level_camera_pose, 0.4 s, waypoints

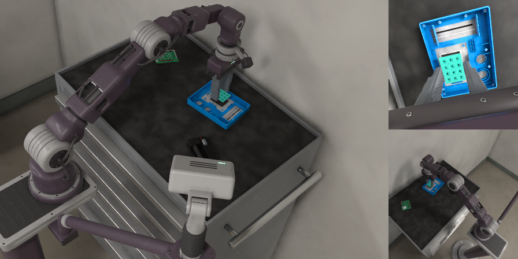R 165 1024 1059, 0 100 0, -64 0 -77, 38. Camera 1061, 6 75 66, 100 -9 0
R541756515500600500436500423038

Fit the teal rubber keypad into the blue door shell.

R541758515500600500436500423036
